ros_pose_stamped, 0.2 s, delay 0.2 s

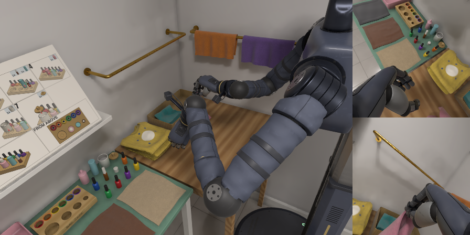R 513 -46 306, 64 -16 -75, 72 -22 66, 0, tips 14 41 122, 22 48 125, 5 48 126, -13 47 122, -28 49 109. L 496 157 232, 29 -67 -68, -31 -74 60, 32, tips 15 -23 124, 21 -70 125, 4 -70 125, -13 -70 122, -28 -73 109. Base. Camera 95 819 858, 43 -70 -58, -88 -47 -8
right_pose: {position: {x: 0.5128, y: -0.0460, z: 0.3055}, orientation: {x: 0.748, y: 0.562, z: 0.224, w: 0.273}}
right_gripper: {position: 0.0000}
right_thumb: {thumb_x: 0.0143, thumb_y: 0.0411, thumb_z: 0.1222}
right_index: {index_x: 0.0216, index_y: 0.0484, index_z: 0.1251}
right_middle: {middle_x: 0.0045, middle_y: 0.0479, middle_z: 0.1256}
right_ring: {ring_x: -0.0127, ring_y: 0.0466, ring_z: 0.1219}
right_little: {little_x: -0.0279, little_y: 0.0486, little_z: 0.1087}
left_pose: {position: {x: 0.4955, y: 0.1571, z: 0.2319}, orientation: {x: 0.912, y: -0.095, z: 0.196, w: 0.347}}
left_gripper: {position: 0.0323}
left_thumb: {thumb_x: 0.0152, thumb_y: -0.0230, thumb_z: 0.1243}
left_index: {index_x: 0.0206, index_y: -0.0704, index_z: 0.1251}
left_middle: {middle_x: 0.0042, middle_y: -0.0702, middle_z: 0.1252}
left_ring: {ring_x: -0.0127, ring_y: -0.0704, ring_z: 0.1220}
left_little: {little_x: -0.0276, little_y: -0.0731, little_z: 0.1090}
base: {forward: 0.0000, left: 0.0000, turn_left: 0.000}

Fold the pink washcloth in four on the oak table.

right_pose: {position: {x: 0.4983, y: -0.0354, z: 0.2973}, orientation: {x: 0.776, y: 0.542, z: 0.299, w: 0.123}}
right_gripper: {position: 0.0005}
right_thumb: {thumb_x: 0.0208, thumb_y: 0.0754, thumb_z: 0.1022}
right_index: {index_x: 0.0176, index_y: 0.0241, index_z: 0.1119}
right_middle: {middle_x: 0.0051, middle_y: 0.0351, middle_z: 0.1181}
right_ring: {ring_x: -0.0127, ring_y: 0.0465, ring_z: 0.1219}
left_pose: {position: {x: 0.4955, y: 0.1570, z: 0.2319}, orientation: {x: 0.912, y: -0.095, z: 0.196, w: 0.347}}
left_thumb: {thumb_x: 0.0151, thumb_y: -0.0226, thumb_z: 0.1243}
left_index: {index_x: 0.0207, index_y: -0.0705, index_z: 0.1248}
left_middle: {middle_x: 0.0042, middle_y: -0.0701, middle_z: 0.1252}
left_little: {little_x: -0.0275, little_y: -0.0731, little_z: 0.1090}
